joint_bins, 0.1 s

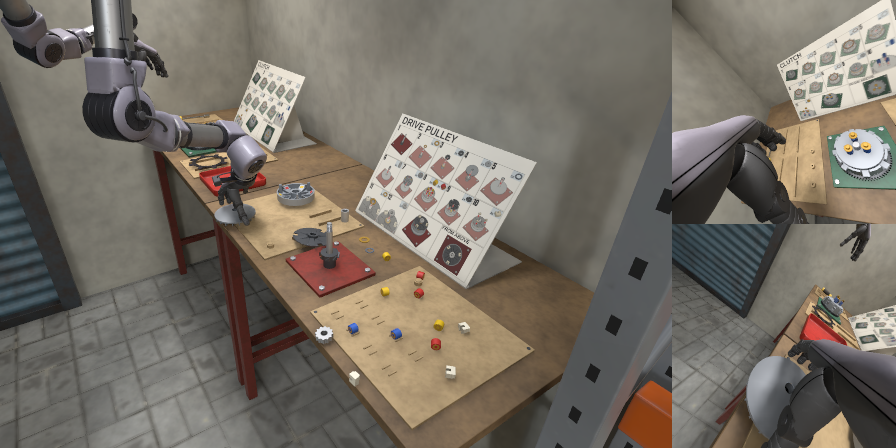R joints -21 3 92 39 -57 -77, 254 -203 14, -1 -3 -100, 49 87 -4, 96, tips 15 -31 111, 28 124 112, 5 126 113, -18 125 109, -43 116 92. L joints 21 21 80 23 -65 -4, 593 425 260, 0 0 -100, -100 0 0, 96, tips 15 12 123, 26 -105 124, 5 -106 125, -16 -106 122, -40 -102 103. Torso joints 742. Base. Camera -552 -935 594, 77 40 -50, 46 -89 0

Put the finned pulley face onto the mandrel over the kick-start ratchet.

129 128 127 128 128 128 255 128 128 128 128 128 128 128 128 128 128 128 128 128 128 128 128 128 128 128 128 128 255 128 128 128 128 128 128 128 128 128 128 128 128 128 128 128 128 128 128 128
